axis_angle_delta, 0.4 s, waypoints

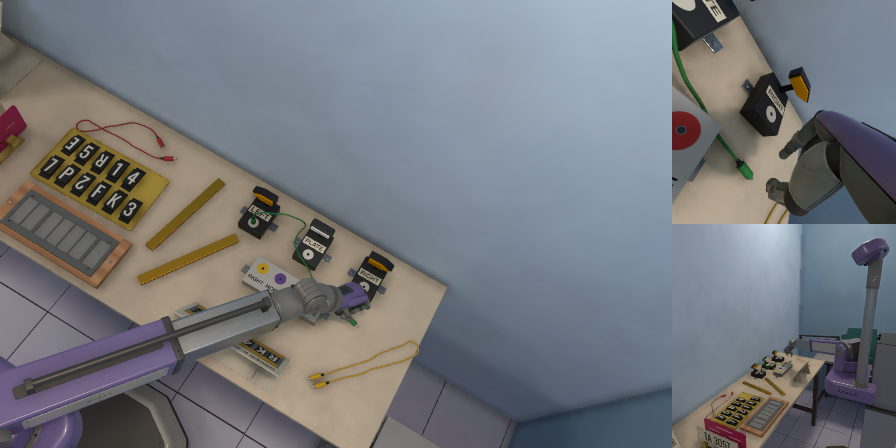R 681 -483 77, -12 -47 -87, 97 -24 -1, 12, tips 15 26 122, 16 70 123, 6 36 86, -9 31 78, -18 32 69. Camera 186 -455 1504, 43 8 -90, 48 -86 15

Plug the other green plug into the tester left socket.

position: 0.3 0.3 -1.9; rotation: -0.98 0.20 0.00 11.1; gripper: 1.1; thumb: 0.0 0.0 0.0; index: -0.1 -0.1 0.0; middle: 0.0 0.0 0.0; ring: 0.0 0.0 0.0; little: 0.0 0.1 0.2
